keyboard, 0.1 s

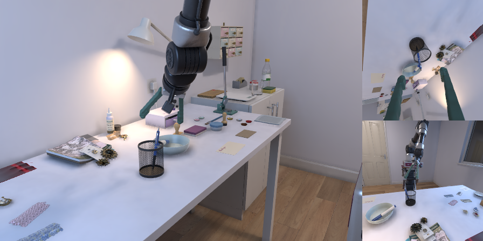R -57 241 843, -26 71 66, -96 -21 -16, 94. Camera 444, 0 29 96, 100 0 0

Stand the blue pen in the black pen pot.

> d1 r2 s1
